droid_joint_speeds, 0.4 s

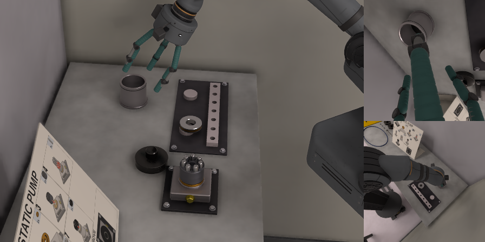R joints 12 -44 47 83 25 35 11, 631 331 973, 17 45 -88, -21 -86 -47, 98. Torso joints 810. Camera -591 926 1880, 68 -40 -62, -49 -87 3

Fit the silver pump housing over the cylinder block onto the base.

[0.20, -0.11, 0.21, -0.12, 0.65, -0.31, 0.01, 0.24, 0.000]
